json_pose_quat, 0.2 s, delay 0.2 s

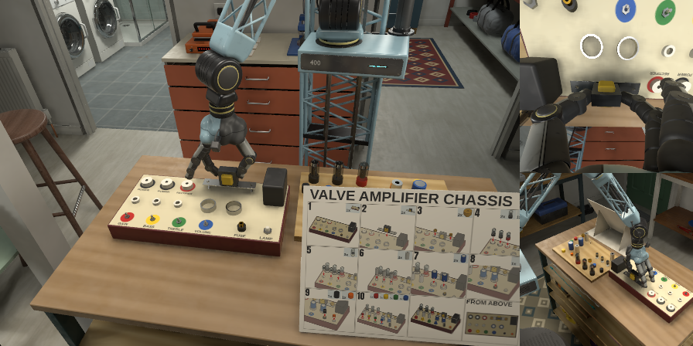R 666 -202 125, 0 -3 -100, 16 -99 3, 43, tips 0 -34 175, 30 99 175, 0 32 177, -30 99 175. Base. Camera 1363 160 708, -74 -29 -61, -33 94 -5
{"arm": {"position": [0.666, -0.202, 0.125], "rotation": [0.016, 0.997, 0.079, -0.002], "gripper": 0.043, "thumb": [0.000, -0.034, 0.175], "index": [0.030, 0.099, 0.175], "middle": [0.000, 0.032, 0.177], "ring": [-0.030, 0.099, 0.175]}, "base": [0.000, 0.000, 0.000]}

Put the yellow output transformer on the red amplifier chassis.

{"arm": {"position": [0.665, -0.201, 0.117], "gripper": 0.028, "thumb": [0.000, -0.002, 0.163], "middle": [0.000, -0.017, 0.154]}}
